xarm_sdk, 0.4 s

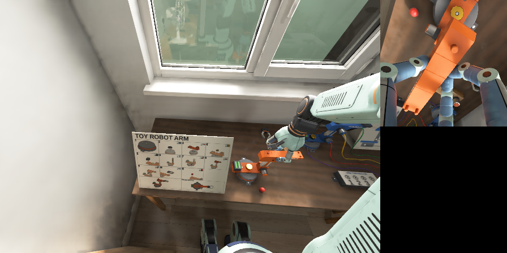R 359 -139 191, -3 -1 -100, 100 3 -3, 21, tips 0 -31 147, 7 10 142, -7 10 142. Base. Camera 52 215 724, 62 4 -78, 6 -100 0
arm.set_servo_cartesian([358.8, -139.3, 191.3, -178.5, 0.5, 91.8])
arm.set_gripper_position(124)
arm.move_thumb(0.0, -30.6, 146.6)
arm.move_index(7.1, 10.1, 141.7)
arm.move_middle(-6.8, 10.1, 141.6)
base.move(0.0, 0.0, 0.0)

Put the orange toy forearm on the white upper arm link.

arm.set_servo_cartesian([358.6, -138.7, 174.3, -178.6, 0.5, 91.8])
arm.set_gripper_position(36)
arm.move_thumb(0.0, 3.3, 128.6)
arm.move_index(6.7, -12.7, 134.4)
arm.move_middle(-7.7, -11.9, 135.4)
base.move(0.0, -0.2, 0.0)
